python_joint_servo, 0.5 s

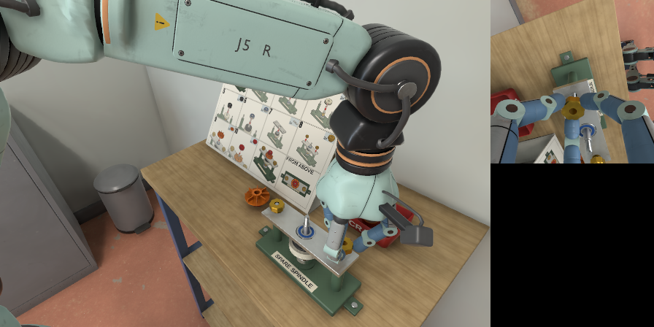R joints 32 20 81 6 70 -165, 442 -271 133, 0 0 -100, -66 75 1, 21, tips 0 -18 145, 16 10 146, -17 9 146. Torso joints 173. Base. Camera 183 -404 486, 47 65 -59, 77 -63 -9
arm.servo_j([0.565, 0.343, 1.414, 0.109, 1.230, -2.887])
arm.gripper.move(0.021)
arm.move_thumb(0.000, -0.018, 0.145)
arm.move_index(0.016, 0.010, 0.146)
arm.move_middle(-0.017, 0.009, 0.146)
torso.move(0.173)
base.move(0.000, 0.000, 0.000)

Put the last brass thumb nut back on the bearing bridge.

arm.servo_j([0.563, 0.354, 1.428, 0.112, 1.213, -2.889])
arm.gripper.move(0.006)
arm.move_thumb(0.000, -0.005, 0.140)
arm.move_index(0.001, 0.003, 0.138)
arm.move_middle(-0.001, 0.001, 0.137)
